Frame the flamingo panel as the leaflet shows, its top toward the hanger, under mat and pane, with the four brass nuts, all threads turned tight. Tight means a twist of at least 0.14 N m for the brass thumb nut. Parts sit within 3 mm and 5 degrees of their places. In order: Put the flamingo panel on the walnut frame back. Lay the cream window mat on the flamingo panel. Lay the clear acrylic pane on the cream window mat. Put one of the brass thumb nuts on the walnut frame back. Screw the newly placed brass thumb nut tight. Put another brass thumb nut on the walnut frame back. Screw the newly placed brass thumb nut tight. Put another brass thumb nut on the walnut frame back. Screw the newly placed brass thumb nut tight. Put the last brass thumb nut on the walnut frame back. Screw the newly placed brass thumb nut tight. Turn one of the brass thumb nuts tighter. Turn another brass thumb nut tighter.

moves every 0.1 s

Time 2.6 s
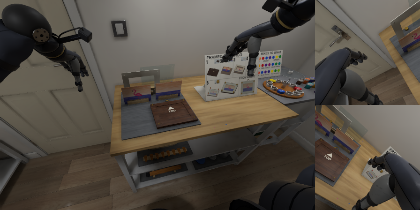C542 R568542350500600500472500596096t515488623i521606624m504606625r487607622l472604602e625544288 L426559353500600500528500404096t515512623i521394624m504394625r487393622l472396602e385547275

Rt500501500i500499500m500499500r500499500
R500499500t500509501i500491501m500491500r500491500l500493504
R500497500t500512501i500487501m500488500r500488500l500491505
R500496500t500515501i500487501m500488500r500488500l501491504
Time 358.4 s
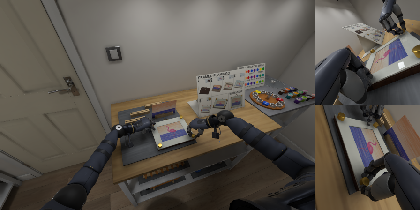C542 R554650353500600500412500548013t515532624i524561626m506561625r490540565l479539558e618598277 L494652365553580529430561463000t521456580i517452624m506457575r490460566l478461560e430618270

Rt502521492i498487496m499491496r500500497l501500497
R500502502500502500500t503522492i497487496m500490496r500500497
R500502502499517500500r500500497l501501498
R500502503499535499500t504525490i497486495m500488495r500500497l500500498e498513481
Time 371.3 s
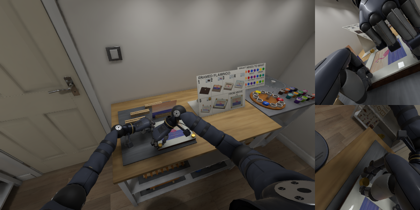C542 R504650337500600500410500457016t515531625i524561626m506562625r490540566l479539560e584612302 L494652365553580529430561463000t521456580i517450625m506457575r490460566l478461560e430618270

Rt504530488i498489495m500488494l501500497 Li500510496
Rt504530487i498486495m500487494r500500497l501500497 Li501510496
R499501502500511500500t504530487i498485495r500500497l501500497 Li501510496
R499502501500530500500 Li501511496
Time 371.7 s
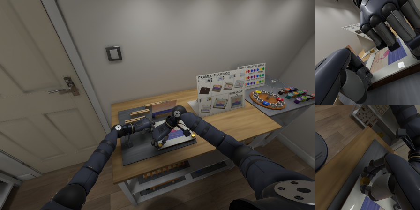C542 R504650337500600500407500463012t514533624i525561625m507561625r490540562l479539556e585612301 L494652364553579529430561463000t521456580i517450625m506457575r490460566l478461560e430619270

R500502501500544500500r500500497l500500498
R500502502500548500500e515513468
R500501503500538501500t511530487i497489495m498485493r500501497l500500498 Li501511495
R500501503500519501500 Li502512495
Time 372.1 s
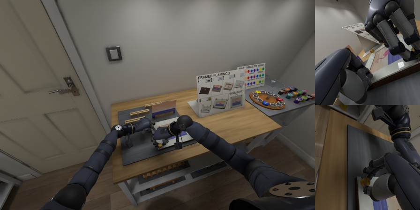C542 R504651337500600500403500523011t508534623i525558625m507562625r490540559l479539554e591617289 L494652365553580529430561463000t521456580i517450625m506457575r490460566l478461560e430618270

Rt514530487m498484492l500501498
Li501510496
Rt514529488i496487495r499501499l500501499 L499517500i501510496
Li501511496
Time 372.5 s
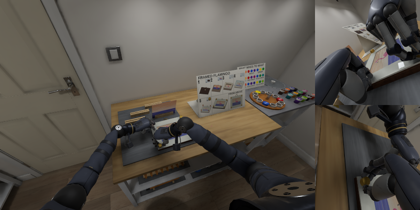C542 R504651337500600500404499528010t509535623i524560625m505561625r490541557l478540552e591618288 L494652365553579529430561463000t521456580i517451625m506457575r490460566l478461560e430618270

Rt515529488r500501499l500501499
Rt508515496i498493498m500492497 Li502513495
R499500503t499500500i501500500m500499500r500499500l500499500
R499500502500497500500t500499500i501501500m500502500r500499501l500499501
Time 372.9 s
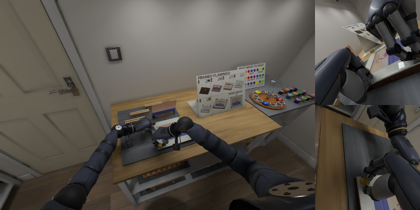C542 R504650337499600500404499527013t508533624i525561625m505562625r490541556l478540551e591618288 L494652365553580529430561463000t521456580i517452624m506457575r490460566l478461560e430618270

R499499502500494500500t500498500i500502500m500503500
R500500502499486500500t501497499i500503499m500504499
R500501502499474500500t502493500i500507500m500506500r500500502l501500502
R500501502500474500500t505493500i500506500m501504500r500498503l501499504 Li502511496
